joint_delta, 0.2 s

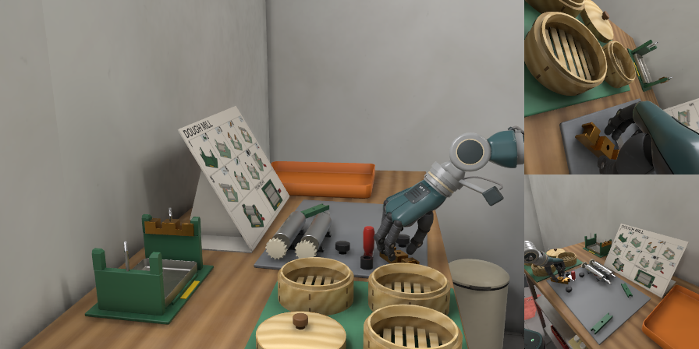R joints -50 0 43 123 45 -44 -49, 169 -413 40, 2 -31 -95, 100 4 1, 30, tips 15 24 124, 24 70 125, 7 70 125, -10 40 66, -21 39 59. Torso joints 865. Base. Camera 682 420 429, -27 -93 -24, -96 29 -3

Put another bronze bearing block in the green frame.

R506504493478502514491492t500506500i500494500m500494500r500500500l500500500
